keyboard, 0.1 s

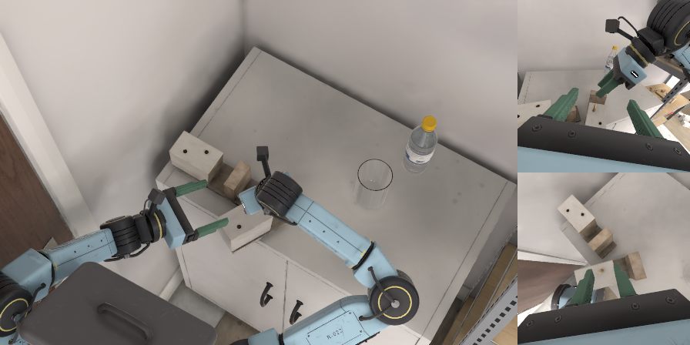R -21 1729 750, -22 89 41, 88 1 47, 36. L -115 1670 699, 84 29 45, 47 0 -88, 88. Camera 1904, -1 91 42, 100 1 0

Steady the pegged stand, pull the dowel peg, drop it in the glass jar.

L> f10
